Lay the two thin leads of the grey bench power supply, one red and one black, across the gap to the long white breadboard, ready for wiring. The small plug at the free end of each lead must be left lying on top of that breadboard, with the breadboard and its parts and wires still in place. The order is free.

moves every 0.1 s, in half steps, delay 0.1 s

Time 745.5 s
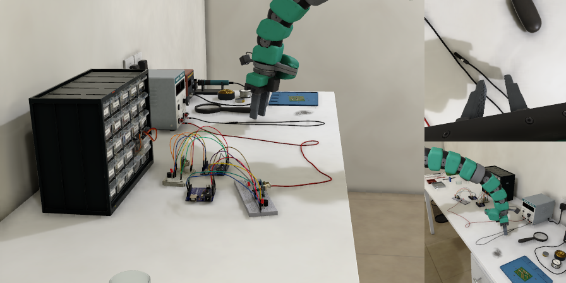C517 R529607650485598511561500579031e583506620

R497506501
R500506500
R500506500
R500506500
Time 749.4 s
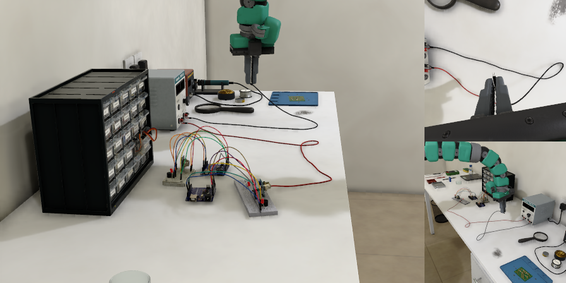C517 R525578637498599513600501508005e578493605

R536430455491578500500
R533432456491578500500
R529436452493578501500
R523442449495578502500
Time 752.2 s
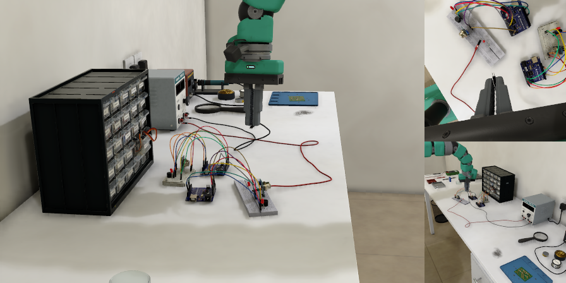C517 R519584533494599485407500537005e580499540

R487572473496506503500
R490562479
R493554483499500502500
R495540488
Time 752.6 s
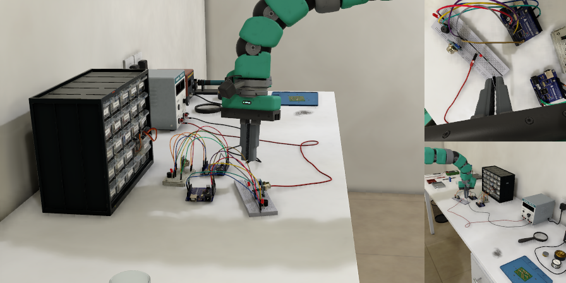C517 R516599527493598483409501541005e577511537

R496520494
hold
hold
hold
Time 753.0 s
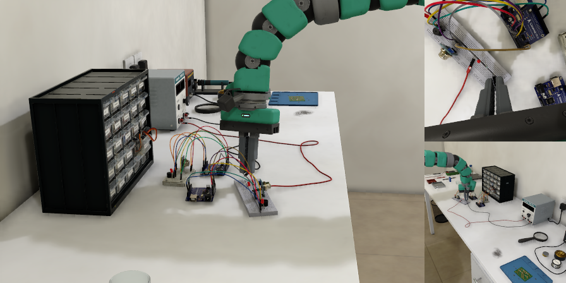C517 R515604525492598483409500541005e576516536

R500508496499500502500
R499518493
R499520493
R500516496
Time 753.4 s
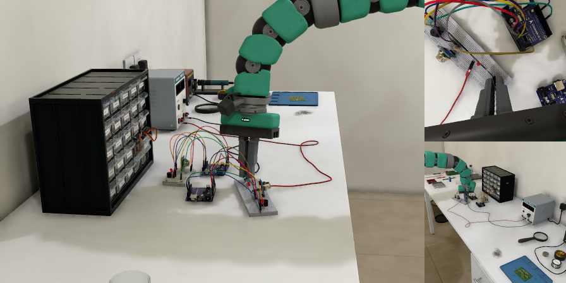C517 R515606524492598483409500541005e576517536

hold
R500500500500500500505
hold
hold
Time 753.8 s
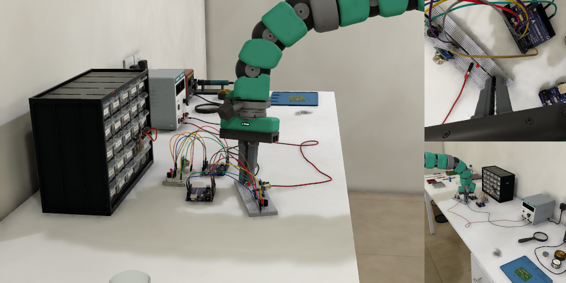C517 R515608524492598483409500541009e576519535

hold
hold
hold
R503476504
R507450508500500500506
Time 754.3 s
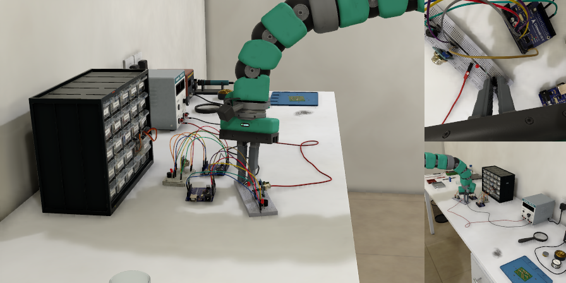C517 R515608524492598483409500541009e576519535

R512418513e516438508
R515398514500500500528e522424509
R525390513e531416509
R531402509501500498511
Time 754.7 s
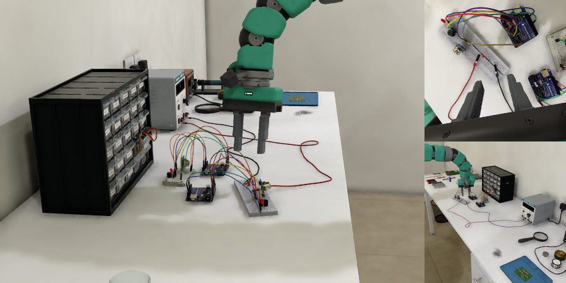C517 R517590527491598482409499541039e579506537

R527424505
R519450503
R511474501
hold
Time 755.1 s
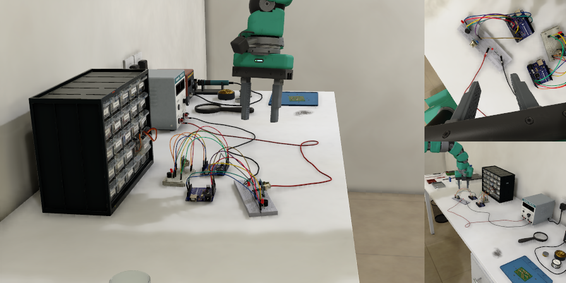C517 R522577528491598483409499542050e585493539

hold
hold
hold
hold
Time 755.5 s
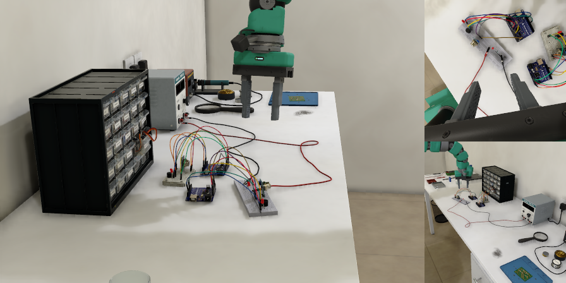C517 R522576528492598483409500542050e585492539

hold
hold
hold
hold
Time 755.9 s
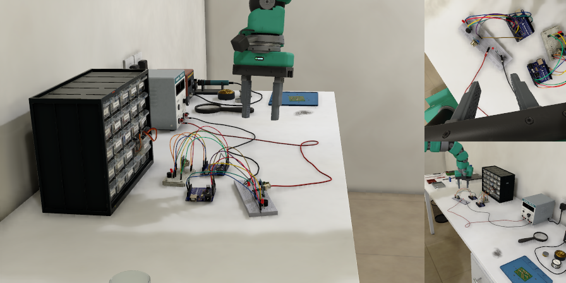C517 R522576528492598483409500542050e585492539

hold
hold
hold
hold
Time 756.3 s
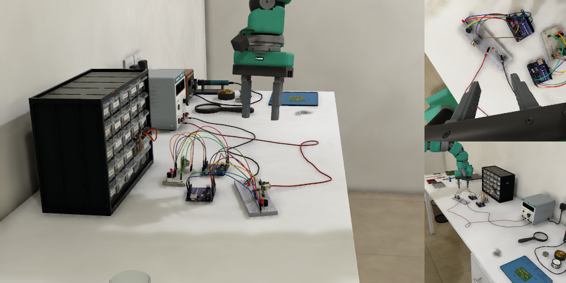C517 R522576528492598483409500542050e585492539

done
